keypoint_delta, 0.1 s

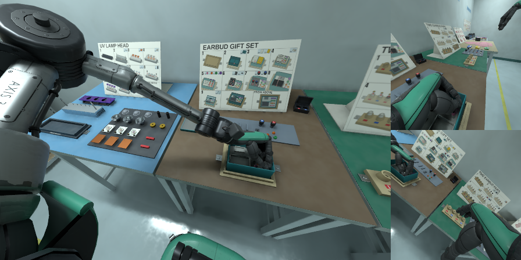R 471 191 -41, 0 100 0, 15 0 99, 96, tips 15 -12 123, 21 106 124, 4 106 125, -13 107 122, -28 104 102. L 186 367 194, 39 76 -51, -88 15 -44, 0, tips 15 -40 125, 17 -51 125, 6 -44 69, -10 -41 61, -21 -40 56. Base. Camera 426, -5 72 69, 100 8 0

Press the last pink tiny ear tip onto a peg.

R500500500t500500500i500500500m500500500r500500500l500500500 L500505500500499500500499500t500494498i501507498m500500499r500500499l500500499 B500500500
